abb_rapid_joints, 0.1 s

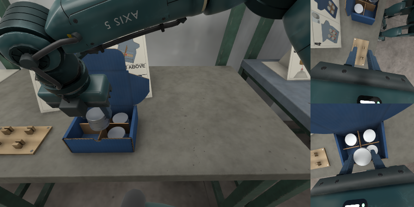R joints 127 -5 -103 95 -74 77 -79, 385 102 944, 34 -4 -94, -10 -99 0, 49. L joints 99 65 -66 81 117 -115 -67, 430 363 1033, -6 -42 -90, -99 12 1, 30. Torso joints 256. Base. Head -7 40. Camera 114 -11 1193, 76 -10 -65, -13 -99 0
T_ROB_R: MoveAbsJ [126.7,-5.2,-102.7,94.6,-73.7,77.2,-78.8], vmax, fine, tool0;
T_ROB_R: g_MoveTo 48.6;
T_ROB_L: MoveAbsJ [98.9,65.4,-66.0,81.3,116.7,-115.2,-66.7], vmax, fine, tool0;
T_ROB_L: g_MoveTo 30.2;
Set_torso [255.5];
Set_base [0.0,0.0,0.0];
Set_head [-7.2,40.3];

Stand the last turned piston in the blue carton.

T_ROB_R: MoveAbsJ [125.5,-11.0,-102.2,86.7,-73.1,78.6,-80.0], vmax, fine, tool0;
T_ROB_R: g_MoveTo 38.6;
T_ROB_L: MoveAbsJ [98.9,65.4,-66.0,81.3,116.8,-115.2,-66.6], vmax, fine, tool0;
Set_base [-0.1,0.2,0.0];
Set_head [-7.1,40.3];
